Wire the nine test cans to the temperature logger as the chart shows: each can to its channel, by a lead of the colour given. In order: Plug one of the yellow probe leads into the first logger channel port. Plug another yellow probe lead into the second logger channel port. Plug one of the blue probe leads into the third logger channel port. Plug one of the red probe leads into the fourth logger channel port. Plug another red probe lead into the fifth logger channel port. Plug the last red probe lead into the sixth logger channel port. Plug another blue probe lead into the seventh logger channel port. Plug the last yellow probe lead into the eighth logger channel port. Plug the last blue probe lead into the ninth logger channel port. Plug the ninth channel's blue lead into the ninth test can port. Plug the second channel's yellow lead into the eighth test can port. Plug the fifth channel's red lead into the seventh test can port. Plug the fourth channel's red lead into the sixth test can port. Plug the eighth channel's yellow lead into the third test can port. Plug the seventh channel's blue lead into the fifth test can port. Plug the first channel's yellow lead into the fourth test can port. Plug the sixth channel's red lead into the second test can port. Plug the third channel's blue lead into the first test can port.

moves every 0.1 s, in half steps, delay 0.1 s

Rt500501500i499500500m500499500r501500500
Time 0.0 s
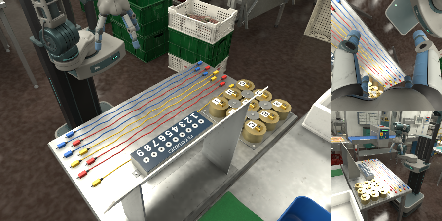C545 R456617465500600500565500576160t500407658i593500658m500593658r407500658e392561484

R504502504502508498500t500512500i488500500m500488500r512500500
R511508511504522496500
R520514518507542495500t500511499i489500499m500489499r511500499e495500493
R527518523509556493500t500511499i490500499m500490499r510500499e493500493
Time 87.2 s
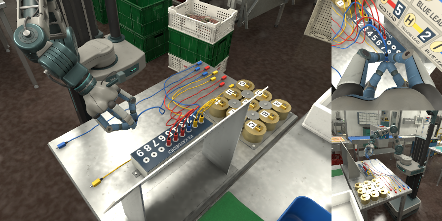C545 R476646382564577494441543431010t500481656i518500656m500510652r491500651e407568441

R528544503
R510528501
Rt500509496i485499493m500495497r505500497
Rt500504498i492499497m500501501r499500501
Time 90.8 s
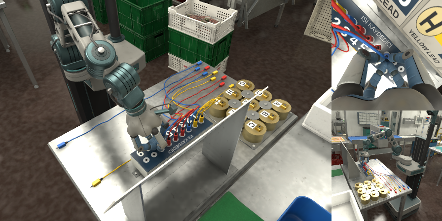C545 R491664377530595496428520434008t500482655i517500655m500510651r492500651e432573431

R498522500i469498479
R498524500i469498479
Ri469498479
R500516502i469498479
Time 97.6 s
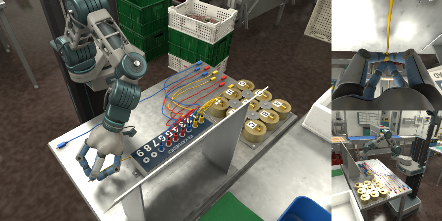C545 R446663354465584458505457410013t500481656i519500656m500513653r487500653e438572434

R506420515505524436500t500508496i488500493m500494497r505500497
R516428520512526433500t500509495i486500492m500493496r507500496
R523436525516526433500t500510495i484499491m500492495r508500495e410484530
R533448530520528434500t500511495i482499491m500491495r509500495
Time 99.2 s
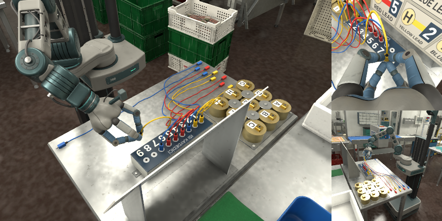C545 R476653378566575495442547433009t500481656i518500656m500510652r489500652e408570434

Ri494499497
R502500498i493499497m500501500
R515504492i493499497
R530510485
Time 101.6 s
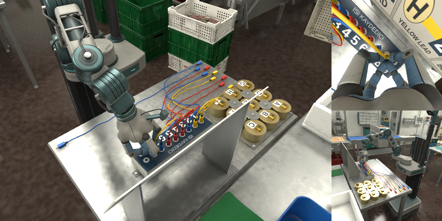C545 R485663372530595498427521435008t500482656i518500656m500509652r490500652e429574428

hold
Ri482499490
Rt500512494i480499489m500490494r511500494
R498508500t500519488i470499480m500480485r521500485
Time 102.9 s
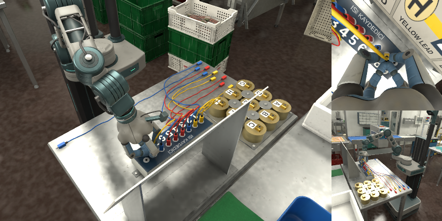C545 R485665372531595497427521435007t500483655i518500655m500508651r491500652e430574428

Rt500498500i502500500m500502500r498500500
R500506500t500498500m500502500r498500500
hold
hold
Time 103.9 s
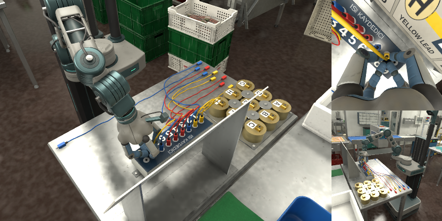C545 R485665372529596498427521435013t500480655i521500656m500512652r487500652e430574428

R494458503
R486448502500498502500t500501500i498500499
R465442506497496506500t500499502i501500501m500506502r495500502
R444440512493492511500t500497503i503500502m500509504r492500504
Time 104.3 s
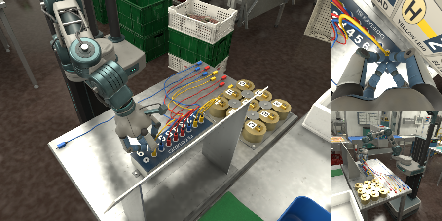C545 R483655372529596497428520434012t500481654i520500655m500512652r487500652e427571432

R419444519488484521500t500496502i504500502m500510504r491500504
R403454521483478528500t500497501m500508503r492500503
R395468524482474534500t500497501i502500501m500505502
R393476524481472540500m500504501r497500501
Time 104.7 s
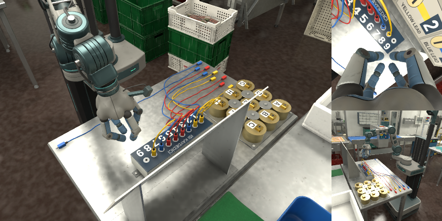C545 R465645376515598490435502424026t500476657i524500657m500522656r478500656e419565445

R393486524483472544500m500502501r498500501
R393494524485472545500
R390502525486472547500
R390510525488472549500i501500500
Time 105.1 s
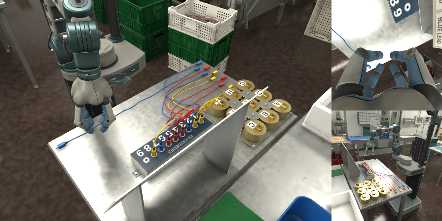C545 R442642381490597478455476414030t500475658i524500657m500525657r475500657e414562456

R397520524490474549500
R399532522492476547500
R405548521497478546500
R415560520497480542500
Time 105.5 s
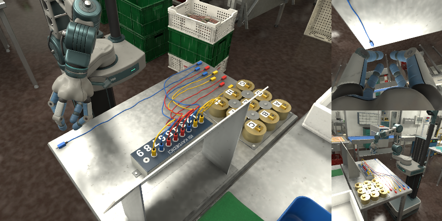C545 R419647385464588468482460410030t500475658i525500657m500525657r475500657e412561460

R436570515499486528500
R457570509500494516500e513510473
R477560505
R492546503500498502500
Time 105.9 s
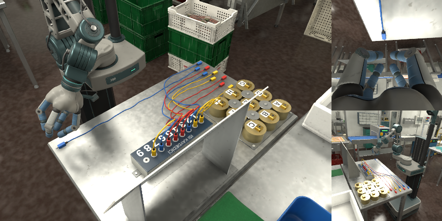C545 R407661388452580464497458409030t500475658i525500657m500525657r475500657e415563455

R500526502
hold
hold
hold
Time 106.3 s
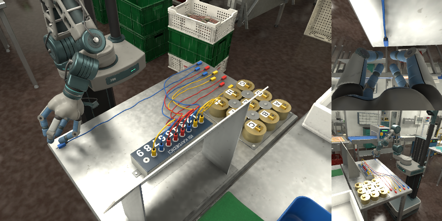C545 R407665388452580463498457410030t500475658i525500657m500525657r475500657e416563453

R502516502500494500500
R504532504500490500500
R504538504500492500500e505514489
R505536507e507518489
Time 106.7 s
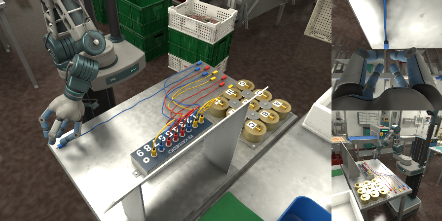C545 R407670389454580462502458409030t500475658i525500657m500525657r475500657e418565452

R501530506
R504524500
R502516500
R500510502t500507500i495500500m500495500r506500500
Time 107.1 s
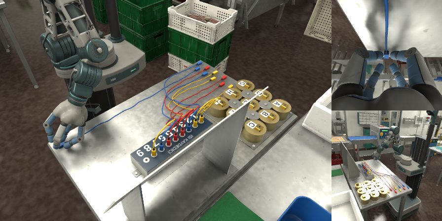C545 R408675389454580461502457410030t500476657i525500657m500525657r475500657e420567450

Rt500511500i490500501m500489500r512500500
R500508498i490500501m500489500
Rt500501498i498500498m500498498r503500498
Rt500506495i490500493m500493494r507500494
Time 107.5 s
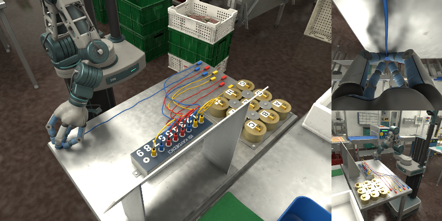C545 R408676390454580461502457410014t500482659i519500659m500515657r485500658e420567449

Rt500512491i482500488m500487489r514500489
Rm500486491r514500490
Rm500490494r510500494
Rr508500495
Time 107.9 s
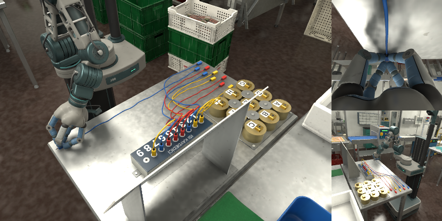C545 R408676389454580461502457410009t500482656i518500656m500510652r491500652e420567449

Rt500511495
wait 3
R498500502
R498496502
R498488500
R500478500t500507497i489500495m500498499r502500499
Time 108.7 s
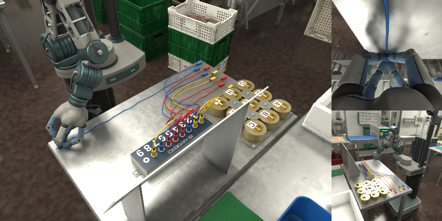C545 R408676390454580461502458410009t500482656i518500656m500510652r491500652e420567450

R502460500t500503499i495500498m500503502r497500502
R504442498500500498500
R509422495500504486500t500505498i493500496m500501500r499500500
R517410494500510470500t500506497i490500495m500497498r503500498
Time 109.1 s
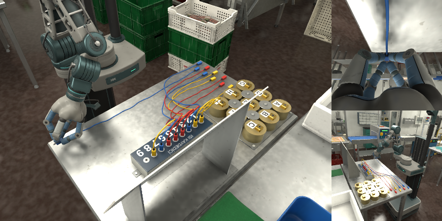C545 R408666389456581461502458409013t500481656i520500656m500513653r488500654e412563457

R531404490500516450500t500508496i488500494m500494497r505500497
R548408481501522436500t500509495i486500492m500493496r507500496
R565422475506526430500t500510495i484500491m500492495r508500495
R576440473512526429500t500511494i482500490m500490494r509500494
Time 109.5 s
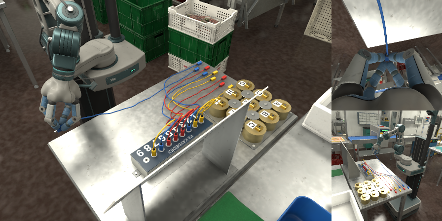C545 R417647387484593466474462411010t500482656i519500655m500511652r490500652e399561469

R584458470518526430500t500511495m500491495
R590474470522526430500
R598492469526526433500e493514423
R602504470530524433500
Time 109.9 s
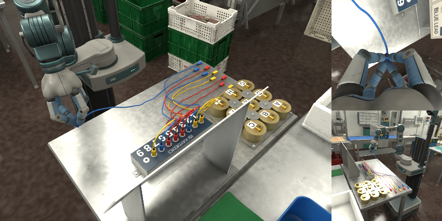C545 R437640381525594477446494416009t500482656i519500655m500510651r491500651e398562460

R608518470536522434500
R612530469537520438500
R602542472530514453500
R579548479520508470500
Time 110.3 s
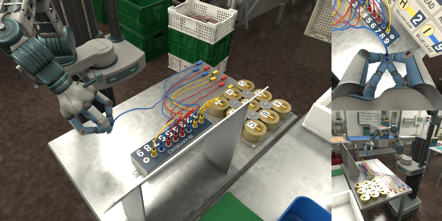C545 R460643375560580492440538429009t500482656i519500655m500510651r491500651e401570438

R550548488510504485500
R525544495
R508526499
Rt500508496i485500492m500495497r505500497
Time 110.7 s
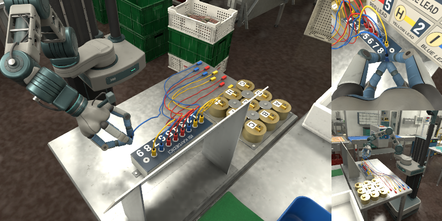C545 R469653373567574495443547433009t500482656i519500655m500510651r491500651e404574431

R502502500t500504499i492500497m500501501r499500501
Rt500502499i494500498m500503502r497500502
Ri494500497
hold
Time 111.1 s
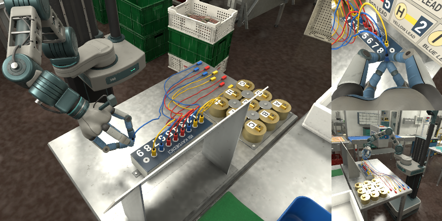C545 R470653373567574495442547433012t500481656i520500656m500513653r488500653e404574431

R502500498
R515504492
R530512485502500498500
R543522479504502498500
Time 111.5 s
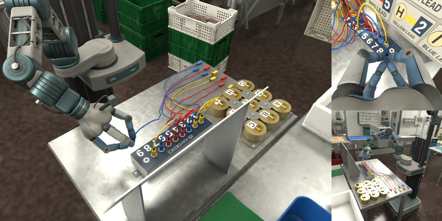C545 R472654372567574495443548433013t500481656i520500656m500513653r488500653e406575429

R547528475504502498500
R541532481504500498500
R526532487
R511524493
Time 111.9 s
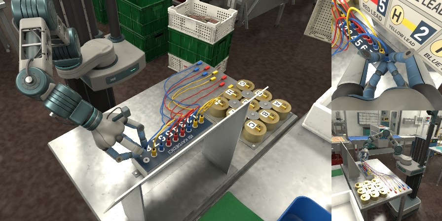C545 R481660367568574498443551435013t500481656i520500656m500513653r488500653e412580422

R502516498
R500512500
R500510500
hold
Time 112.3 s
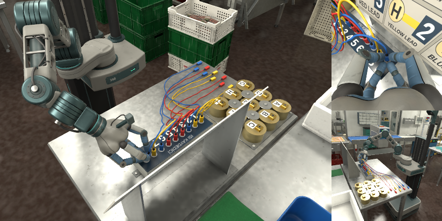C545 R481663367568573497443551435013t500481656i520500656m500513653r488500653e412581421

R500504502500500502500t500505498i492500497m500499499r501500499
R498502500502500514500t500507497i490500496m500496498r503500498
R496502500503500529500t500508497i488499495m500494497r506500497
R496500500504498539500t500509496i486499493m500493496r507500496
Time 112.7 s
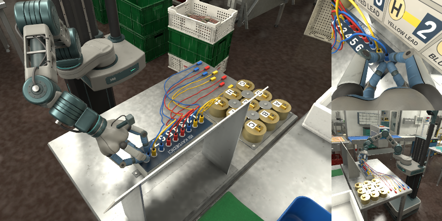C545 R481664367563577498440547435012t500481656i519500656m500512653r489500653e415579422

R496500500503498545500t500510495i484499492m500492496r508500496e543494511
R500500498503498545500t500511494i482499490m500491494r509500494
R502502500503500543500
R502504500503500529500
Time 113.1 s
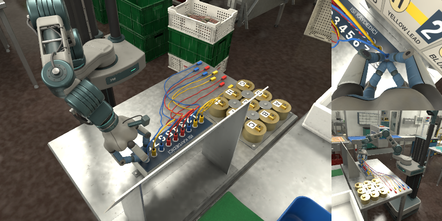C545 R480663367538592500430529435009t500482656i519500655m500510652r491500652e424578423

hold
hold
hold
hold
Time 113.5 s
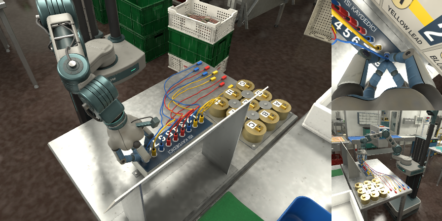C545 R480663367531595501428524435009t500482655i519500655m500510651r491500651e426578423

hold
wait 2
R498508502
R498512502t500517491i473499484m500483489r517500489
R498516500t500520488i469499479m500479485r521500485
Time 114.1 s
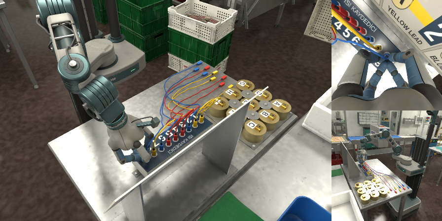C545 R480663367530595501428524435009t500482655i519500655m500510651r491500651e426578423

R498520500i469499479m500479485r521500485
R500522500i469499479
R500524502t500519489m500479485
hold
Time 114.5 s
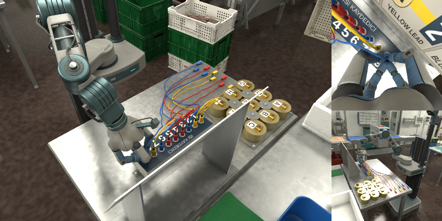C545 R480665367531595501428524435007t500483655i518500655m500509651r492500651e426579423

hold
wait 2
R498512500t500510495i484500491m500489493r511500493
R498508500t500499500i499500500m500501500r501500500
R500506500t500498500i502500500m500502500r498500500
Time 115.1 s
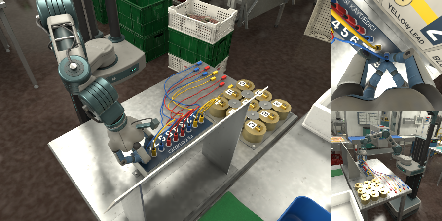C545 R480665367531595501428524435009t500482655i519500655m500510652r491500652e426579423

hold
R502504500
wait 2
R502498500
hold
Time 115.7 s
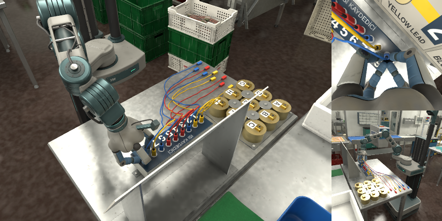C545 R479665367530595501427524435013t500480655i521500655m500512652r489500652e426579423

R500494500
R500484500
R502472502t500501499i498500499
R505458511
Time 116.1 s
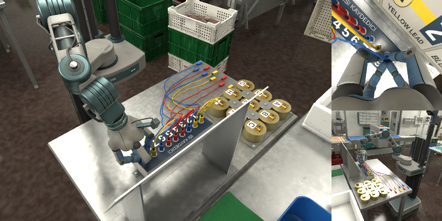C545 R480662367530595501427523435013t500480655i521500655m500512652r489500652e426578424

R507446523
R517444546500496500500t500500501i499500500m500502501r497500501
R528448572498484500500t500497502i501500501m500506503r493500503
R540458591490454497500t500496502i502500502m500509504r490500504
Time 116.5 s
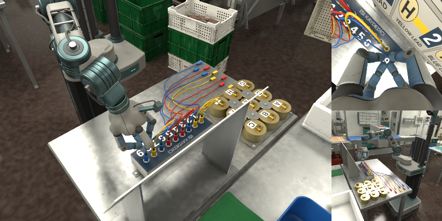C545 R483651376530595501431523432015t500480655i521500655m500514653r486500653e426572431

R545466600483422494500t500496502i503500502m500509504r491500504
R546474602479404490500t500497501i503500502m500507503r493500503
R550480603477398487500t500498501e494494532
R553486601476396485500m500503501r497500501
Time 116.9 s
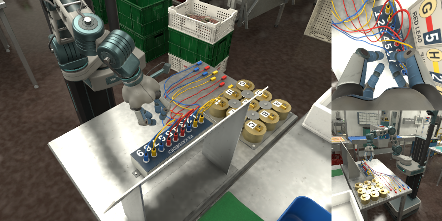C545 R494645398533594507487512402028t500476657i524500657m500523657r477500657e424568441

R553490599474396483500i501500500r498500501
R555494599474398481500
R553494599472398479500
R551494601471398476500
